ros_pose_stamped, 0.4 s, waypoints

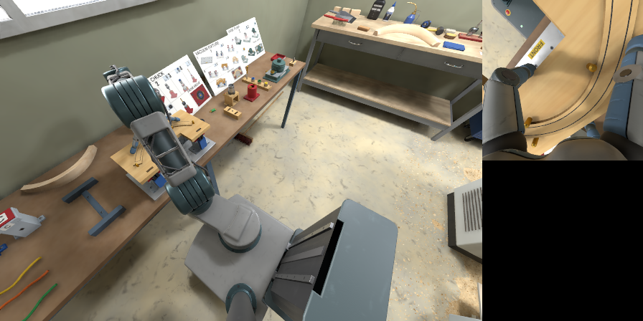R 607 -106 980, -7 0 -100, 100 -1 -7, 128, tips 0 -75 158, 127 0 135, 0 72 159, -126 0 136. Base. Head -55 55. Camera -18 104 1545, 33 -47 -82, -82 -57 0
pose: {position: {x: 0.6065, y: -0.1056, z: 0.9797}, orientation: {x: -0.710, y: -0.704, z: 0.024, w: 0.027}}
gripper: {position: 0.1277}
thumb: {thumb_x: 0.0000, thumb_y: -0.0747, thumb_z: 0.1580}
index: {index_x: 0.1271, index_y: 0.0000, index_z: 0.1351}
middle: {middle_x: 0.0000, middle_y: 0.0720, middle_z: 0.1589}
ring: {ring_x: -0.1263, ring_y: 0.0000, ring_z: 0.1359}
base: {forward: 0.0000, left: 0.0000, turn_left: 0.000}
head: {pan: -0.960, tilt: 0.963}

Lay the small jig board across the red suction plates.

pose: {position: {x: 0.6067, y: -0.1056, z: 0.9656}, orientation: {x: -0.709, y: -0.704, z: 0.027, w: 0.029}}
gripper: {position: 0.1130}
thumb: {thumb_x: 0.0000, thumb_y: -0.0504, thumb_z: 0.1582}
index: {index_x: 0.1205, index_y: 0.0000, index_z: 0.1417}
middle: {middle_x: 0.0000, middle_y: 0.0379, middle_z: 0.1569}
ring: {ring_x: -0.1196, ring_y: 0.0000, ring_z: 0.1426}
